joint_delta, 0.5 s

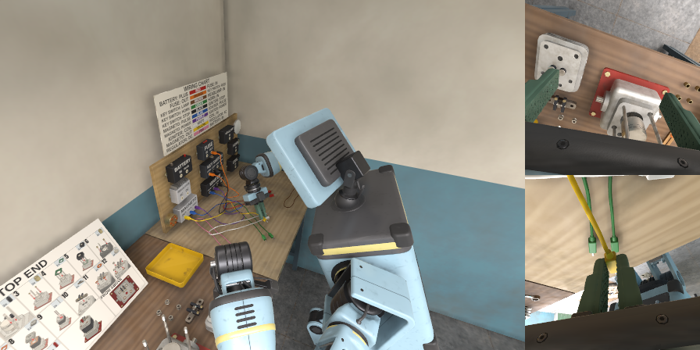R joints 123 51 -103 101 123 -87 -102, 424 -227 84, -43 27 -86, -53 -85 0, 11. L joints 129 75 -73 130 112 -110 60, 340 336 229, 0 0 -100, -1 100 0, 110. Torso joints 412. Base. Camera 194 680 870, 22 -83 -52, -96 -28 4

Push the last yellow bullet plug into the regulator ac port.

R527521499479516632775489 L499500500500500500500500 B500500500
